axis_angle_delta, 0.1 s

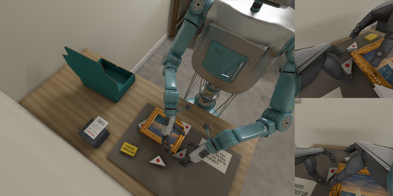R 588 74 127, 5 67 -74, 100 0 7, 96, tips 15 -12 123, 21 106 124, 4 107 125. L 579 133 70, 5 -49 -87, -100 -10 0, 78, tips 15 0 124, 22 -93 125, 4 -94 125. Base. Camera 850 139 922, -38 -37 -85, -68 73 -1

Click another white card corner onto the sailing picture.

right position: 0.0 0.0 0.0; thumb: -0.1 0.0 0.0; index: 0.0 0.0 0.0; middle: 0.0 0.0 0.0
left position: 0.0 0.1 -0.4; gripper: 7.8; thumb: 0.0 0.0 0.0; index: 0.0 0.0 0.0
